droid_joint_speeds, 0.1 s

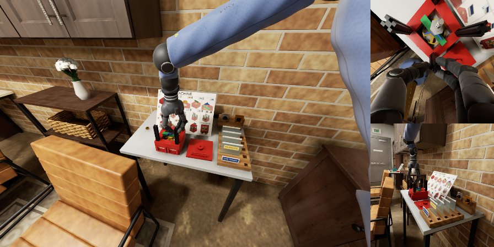R joints 128 8 -117 111 -59 28 -113, 636 89 164, 2 -3 -100, 56 -83 3, 11, tips 0 -17 176, 15 17 178, -15 16 177. Torso joints 603. Base. Head 4 37. Camera 136 -4 586, 80 6 -60, 7 -100 -1

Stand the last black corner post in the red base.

[0.00, 0.01, 0.00, 0.01, 0.00, -0.01, 0.00, 1.00, 0.000, 0.021, -0.012, 0.000, -0.015, -0.013, 0.000, -0.009, 0.001, 0.000, 0.000, 0.000, 0.00, 0.00, 0.00]
